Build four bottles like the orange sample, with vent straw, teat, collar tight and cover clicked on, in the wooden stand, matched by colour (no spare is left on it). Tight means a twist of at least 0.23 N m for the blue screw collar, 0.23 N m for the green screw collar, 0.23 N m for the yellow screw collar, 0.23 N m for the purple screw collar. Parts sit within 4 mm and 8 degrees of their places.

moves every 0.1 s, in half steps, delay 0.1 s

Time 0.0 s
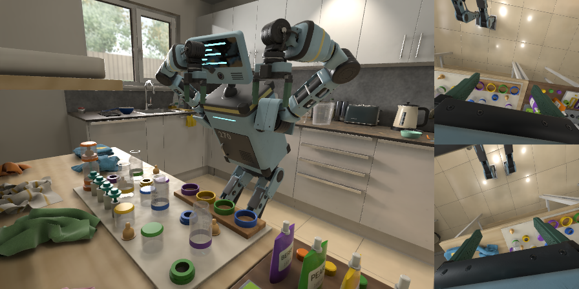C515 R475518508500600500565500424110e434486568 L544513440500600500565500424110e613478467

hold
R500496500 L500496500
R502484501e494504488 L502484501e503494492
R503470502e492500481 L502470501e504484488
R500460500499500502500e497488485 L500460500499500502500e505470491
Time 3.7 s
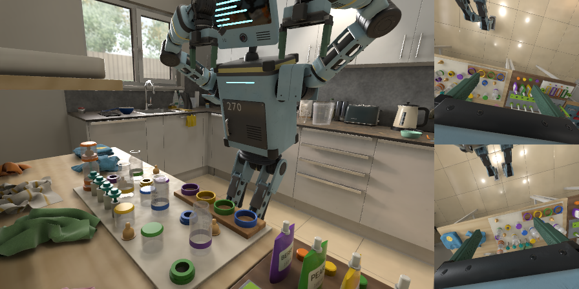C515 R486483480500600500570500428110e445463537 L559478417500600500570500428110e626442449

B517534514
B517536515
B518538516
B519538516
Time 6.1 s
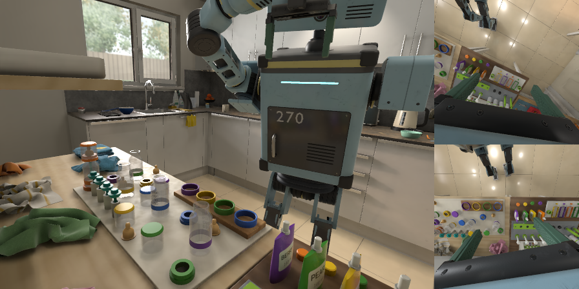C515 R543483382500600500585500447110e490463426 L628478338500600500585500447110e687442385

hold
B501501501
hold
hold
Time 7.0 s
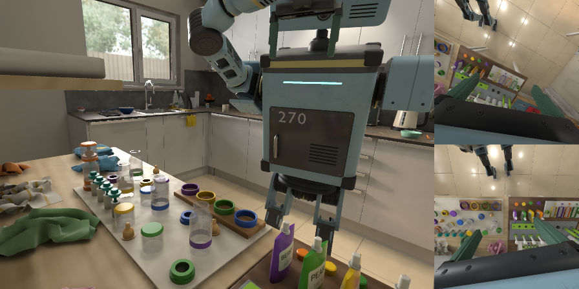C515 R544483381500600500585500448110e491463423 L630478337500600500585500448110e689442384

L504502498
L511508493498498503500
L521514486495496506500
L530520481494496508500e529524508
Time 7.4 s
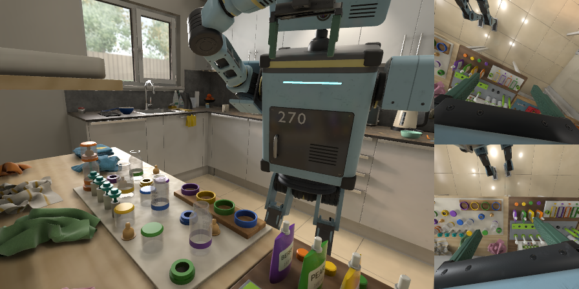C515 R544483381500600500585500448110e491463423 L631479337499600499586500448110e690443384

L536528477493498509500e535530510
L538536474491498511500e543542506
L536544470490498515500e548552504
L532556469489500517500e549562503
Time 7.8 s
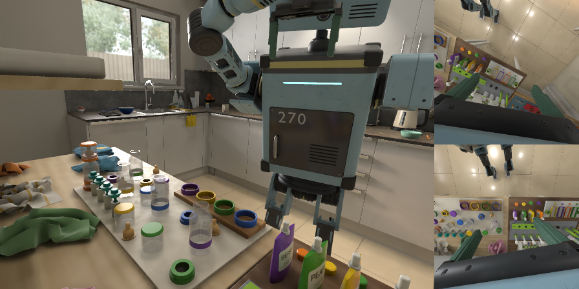C515 R544483381500600500585500448110e491463423 L638485332492599493587504450110e698450385

L522564469489502517500e545572497
L509568469488506516500e541578494
L493572469486510517500e533584487
L474572472485514519500e525588481
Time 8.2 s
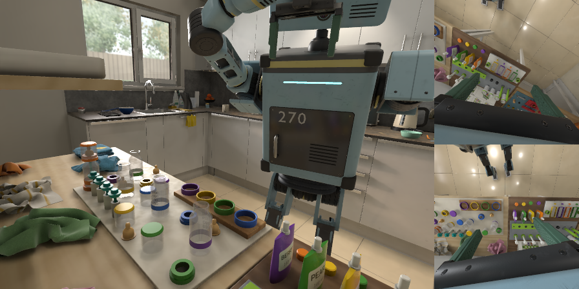C515 R544483381500600500585500448110e491463423 L643498325478597485585511448110e708465385

L452572477485518519500e514590473
L432564483484522518500e503590464
L415556489482526519500e492584461
L403542498480528520500e484572459
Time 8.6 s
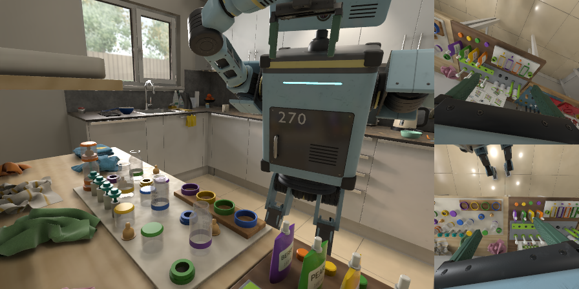C515 R544483381500600500585500448110e491463423 L634513320462590479575516435110e711485379

L394534506479530517500e472568455
L391516513478532516500e467552454
L393510520479530514500e465540457
L398504527480530512500e464534459
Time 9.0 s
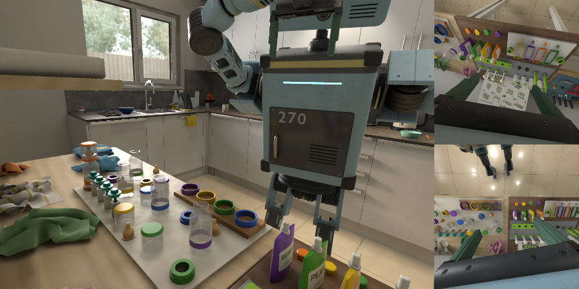C515 R544482381500600500585500448110e491462423 L611520320445580476556513418110e705500369

L411496529482528514500e463524466
L424496529484524510500e469518471
L437492529485520509500e471512475
L452492523489514507500e475508480
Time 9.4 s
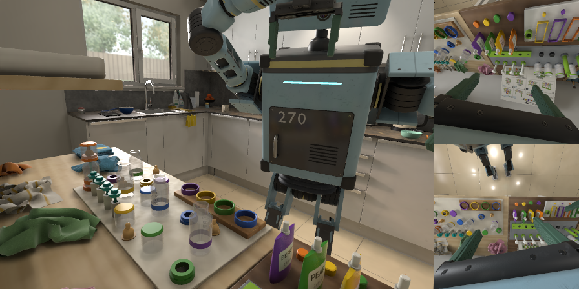C515 R544483381500600500585500448110e491463423 L591520326434572478536504407110e697506360

L469496517493510505500e486504489
L487498507
hold
hold
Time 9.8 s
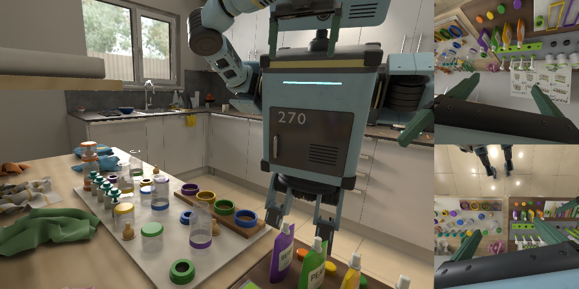C515 R544483381500600500585500448110e491463423 L584519330430568479529500404110e693507357

hold
hold
R490506497500500500497 L487506513499502502497
R478514493500500500492e485496513 L472514529499504502489
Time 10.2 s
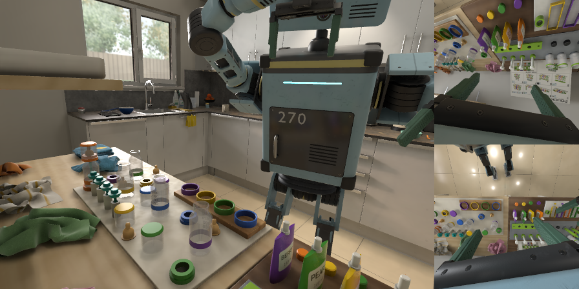C515 R543483381500600500585500448110e491463423 L583519330429568479529500404109e693507357

R466536489e472490526 L453526547499508502500
R455560486500498500493e463492534 L441532563498510503494
R445578482500498500500e459502534 L432538574499510504500
R445578482498498499494e461512528 L429534574498510506494
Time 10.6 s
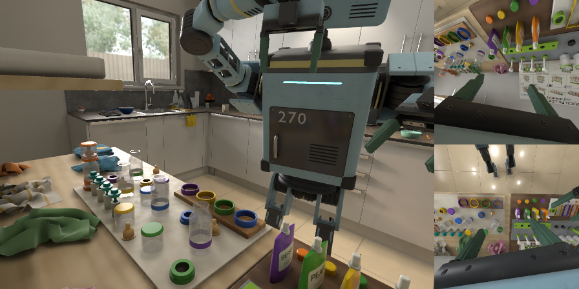C515 R535493378500600501586500448095e485462428 L573525342427566483523499403093e687511353

R445584482e460536515 L427540577499512504500
R445584482499500502494 L427540577499512504495
R445582482 L428538576499512504500
R445582482500498500493 L428538579501512506496
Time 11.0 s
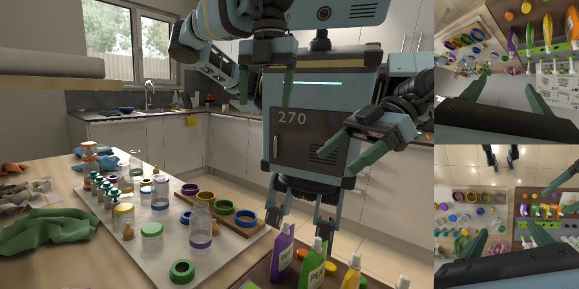C515 R523511374500600500586500449083e477469432 L557534358423563489514499401082e672522347

R444584481 L430540580501512506500
R444584481500498500494 L428540579498512506497
R445582482e479540511 L430538577499510504500
R445584482499500502494 L428538579501512506500
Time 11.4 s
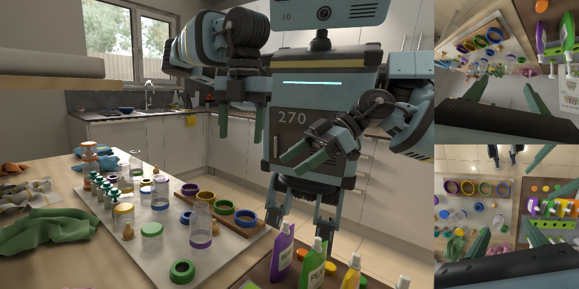C515 R511530370500600501587500450070e471480433 L541542375420560495505499400075e653534347

R448582482497498500500 L431538578501512506500e420544524
R448582482498498499494 L431540578499512504497e421540530
R448576482 L431538578499512504500e424540535
R453570486499500502500 L430538580501512506500e427538542
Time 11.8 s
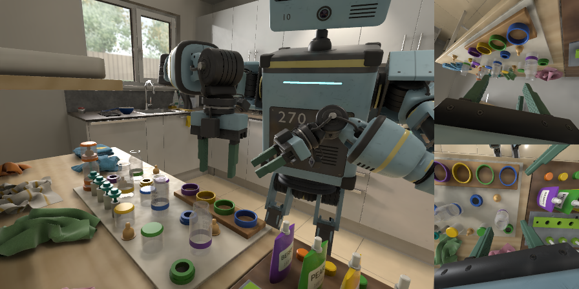C515 R500548366501600500587500451058e467489435 L525550392418557503496500400072e634544352

R465552490 L431538578501512506500e431534545
R478534493 L431538578501512506500e433530547
R490518497 L432538577501510506500e437526548
R496506499500500500497 L431538575501512506500
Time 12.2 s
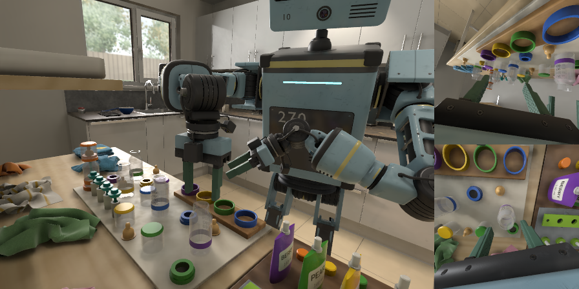C515 R493558364500600500587500451058e467495435 L509559409416554510488500401072e618552361

R498498499500500500497 L433536572501512506500
L441536568501510506500
L455526551500508503500
L471516531502504501500
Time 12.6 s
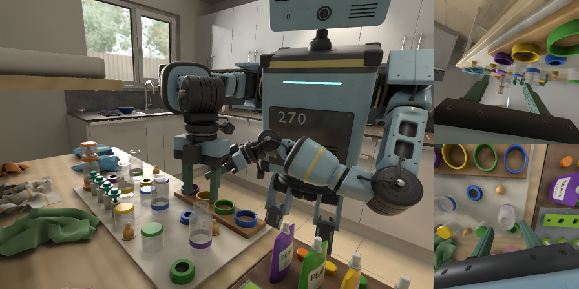C515 R492559364500600500587500451055e467496435 L495567424415550517480499402072e605556373

L487508513502502501500
L498504503
hold
hold
R502518501
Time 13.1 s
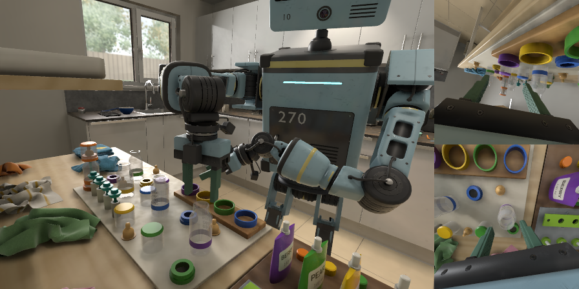C515 R493559364500600500587500451055e467496435 L492568427415550519478500402072e602557376

R503534500500498500500
R501538498
R500530500500500500475
R500520500
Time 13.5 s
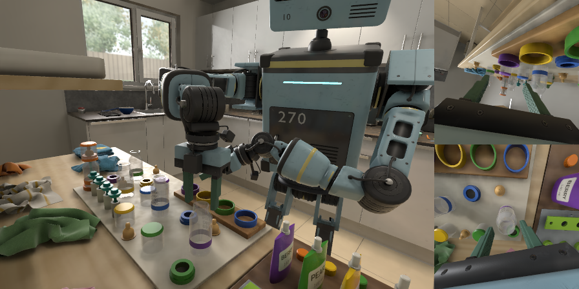C515 R493564364500600500588500452055e467499435 L492568427415550519478500402072e602557376

hold
R500500500
hold
hold
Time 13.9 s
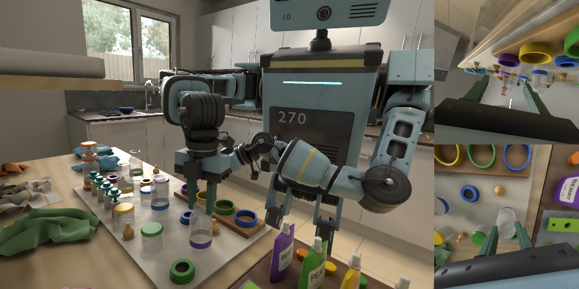C515 R493567364500600500587500452035e467500435 L492568427415550519478500402072e602557376

R500500500500500500494
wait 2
R500484503
R499464507
R494446523
R490438545e474462540
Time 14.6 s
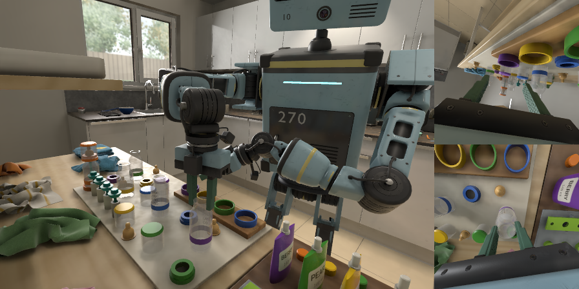C515 R493563364500600500588500452035e466498435 L492568427415550519478500402072e602557376

R487436566
R484442582
R483446586
R483446586
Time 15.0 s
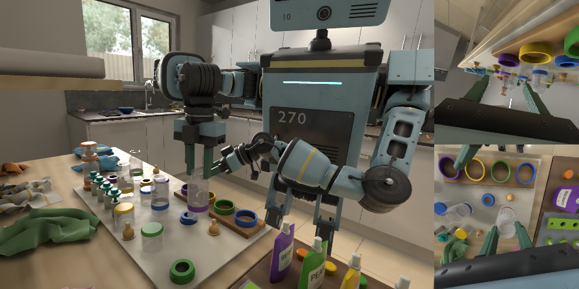C515 R490550378500600500587500452035e459491448 L492568427415550519478500402072e602557376

R483446586
R484448589
R483452590e482480585
R481458589e487484589
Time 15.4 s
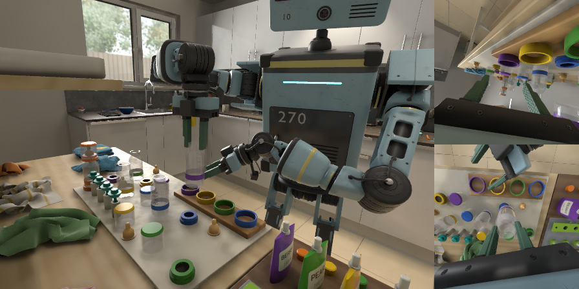C515 R486538397500600500588500452035e453487465 L492568427415550519478500402072e602557376

R482476595
R482498595
R484538582
R486568563
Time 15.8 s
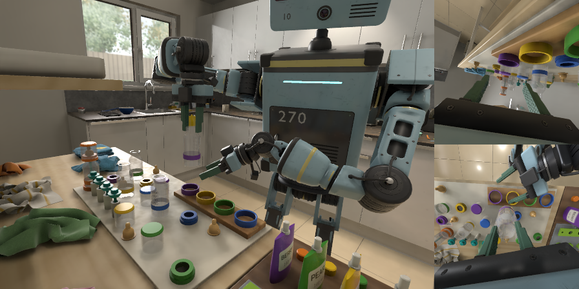C515 R482533417500600500587500452035e450487486 L492568427415550519478500402072e602557376

R490582545
R494578533
R496558522
R496538515
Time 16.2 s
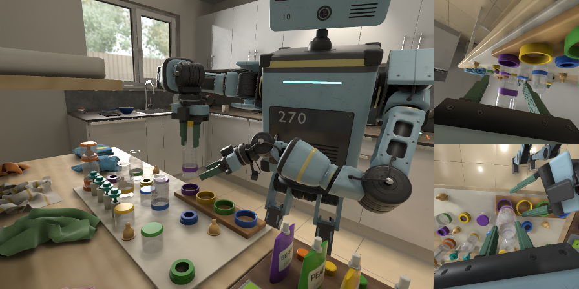C515 R480549428500600500588500452035e450494498 L492568427415550519478500402072e602557376

R498518509
hold
R500500500
hold
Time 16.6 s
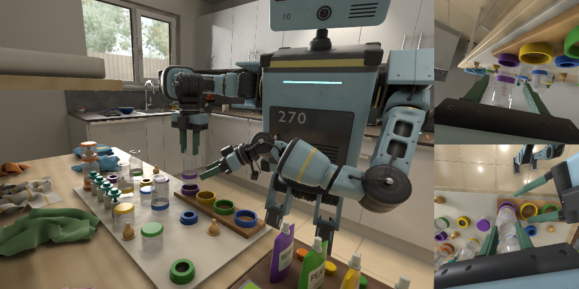C515 R480554430500600500587500452035e450496501 L492568427415550519478500402072e602557376

R501502498
R503512500
R506524499
R503530500499502502500
R503530500
